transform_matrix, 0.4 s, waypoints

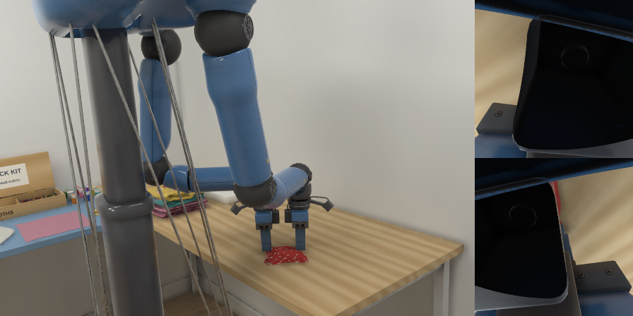R 402 39 814, -1 2 -100, 53 85 1, 10. L 312 93 813, 2 0 -100, -54 -84 -1, 6. Base. Camera -304 -1041 1368, 42 88 -20, 89 -44 -7
right matrix: -0.845 0.534 -0.009 0.402 0.534 0.845 0.018 0.039 0.017 0.011 -1.000 0.814; gripper: 0.010
left matrix: 0.843 -0.537 0.018 0.312 -0.537 -0.843 -0.003 0.093 0.016 -0.007 -1.000 0.813; gripper: 0.006
base: 0.000 0.000 0.000

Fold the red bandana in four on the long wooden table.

right matrix: -0.844 0.535 -0.012 0.405 0.535 0.845 0.016 0.045 0.019 0.007 -1.000 0.810; gripper: 0.022
left matrix: 0.844 -0.536 0.011 0.316 -0.536 -0.844 -0.012 0.100 0.016 0.004 -1.000 0.809; gripper: 0.023
